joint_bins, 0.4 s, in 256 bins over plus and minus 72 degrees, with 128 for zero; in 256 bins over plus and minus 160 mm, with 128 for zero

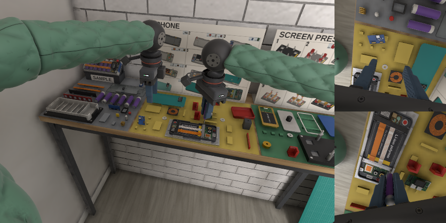R joints 102 -7 -89 70 100 -93 -48, 740 349 70, 0 0 -100, 81 59 0, 13. L joints -34 123 31 95 116 -80 -68, 757 549 98, 0 0 -100, 100 3 0, 51. Torso joints 443. Camera 190 362 488, 77 17 -62, 24 -97 3

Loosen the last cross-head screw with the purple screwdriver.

126 128 131 129 124 126 44 1 128 128 128 128 128 128 128 119 127
